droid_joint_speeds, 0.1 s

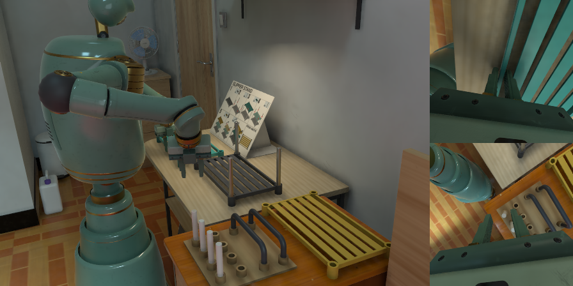R joints 86 137 -98 132 130 -79 -55, 161 -459 240, 16 33 -93, 90 -43 0, 38. L joints 62 58 -97 110 78 -75 -13, 358 282 23, 0 -1 -100, 100 -8 0, 14. Torso joints 343. Base. Camera -236 -1413 714, 41 84 -35, 89 -46 -5

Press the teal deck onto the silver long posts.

[0.00, 0.00, 0.00, 0.00, 0.00, 0.00, 0.00, 0.66, 0.00, 0.00, 0.00, 0.00, 0.00, 0.00, 0.00, 0.87, 0.000, 0.000, 0.000, 0.00]
